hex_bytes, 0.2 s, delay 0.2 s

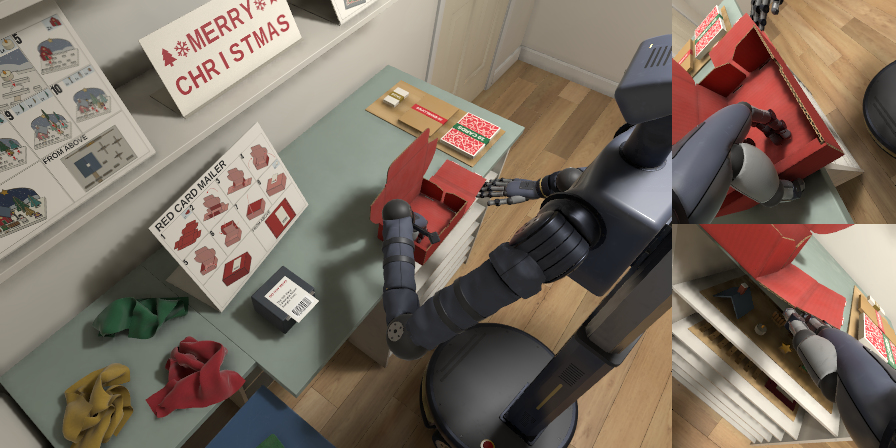R 520 1197 969, -11 99 5, -88 -12 45, 29, tips 55 104 74, 27 144 97, 5 152 103, -18 145 97, -40 123 85. L 208 1152 811, -8 99 -8, -62 -11 -77, 50, tips 15 -14 124, 24 -79 126, 7 -79 126, -10 -40 66, -21 -39 60. Base. Camera 2033, 0 79 61, 100 0 0

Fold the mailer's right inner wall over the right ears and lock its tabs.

79382670D89981C64FAFC800800800800800800800800800800800800800800800800800800800800800A1D800800800800800800800800800800800800800800800800800800
